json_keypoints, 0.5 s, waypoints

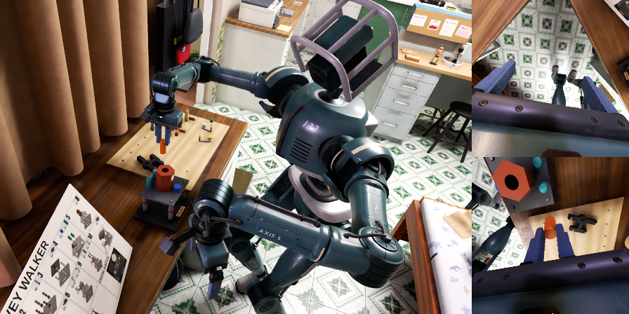R 466 -219 241, 0 -1 -100, 79 -61 1, 20. L 496 310 292, 0 0 -100, 0 -100 0, 110. Base. Camera 672 685 930, -37 -69 -62, -92 37 15
{"right": {"points": [465.3, -218.3, 360.9, 449.8, -207.1, 240.8, 481.3, -231.2, 241.0]}, "left": {"points": [495.8, 309.6, 412.0, 495.8, 244.6, 292.1, 495.7, 374.6, 292.0]}, "base": [0.0, 0.0, 0.000]}

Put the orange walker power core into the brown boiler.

{"right": {"points": [475.5, -130.5, 369.4, 467.7, -124.9, 249.3, 483.9, -137.2, 249.4]}, "left": {"points": [495.7, 309.7, 411.6, 495.7, 244.6, 291.6, 495.6, 374.6, 291.5]}, "base": [0.0, 0.1, 0.000]}
